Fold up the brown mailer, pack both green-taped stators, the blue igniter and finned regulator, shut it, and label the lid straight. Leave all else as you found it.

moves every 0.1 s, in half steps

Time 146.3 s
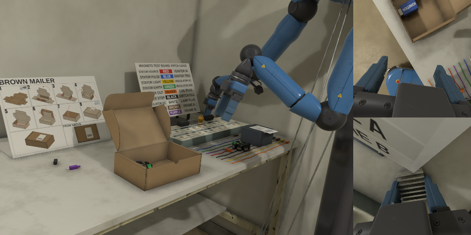C514 R551616725475597501502500600046e600532657 L545566530467594491489505599090e627551506

R500452498
R498432484
R492420467
R484428436
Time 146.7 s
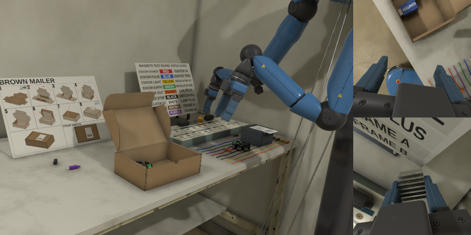C514 R550600720475597501502499600046e603538650 L545566530467594491489505599090e627551506

R476444406498502500500
R472458391
R471468387500502500500
R471480385
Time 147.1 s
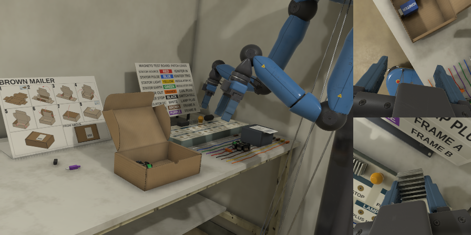C514 R545591696476597502504499600046e606546634 L545566530467594491489505599090e627551506

R471488383498502500500
R471492381
R471492381498502502500
R469492381498502502500
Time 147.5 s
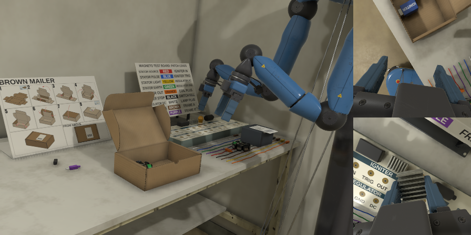C514 R538589670475597502505499600046e612550620 L545566530467594491489505599090e627551506

R469492381498502500500
R471492383
R471492383498502500500
R471492383
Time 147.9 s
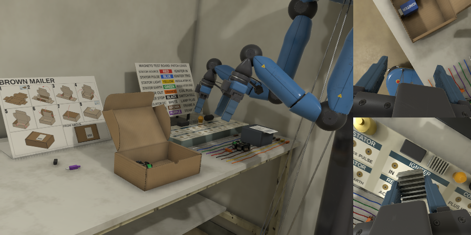C514 R532587644475597503507499600046e616552612 L545566530467594491489505599090e627551506

R471492381
R469492381498502500500
R469492381
R469492381498502500500
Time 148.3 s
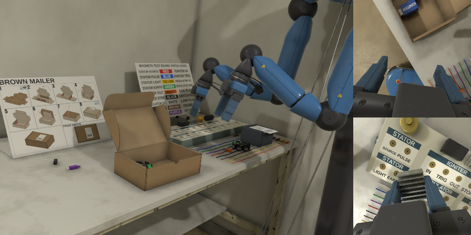C514 R526586618475597503509499600046e617552608 L545566530467594491489505599090e627551506

R471492381
R469492381
R472492391500502500500
R483494432
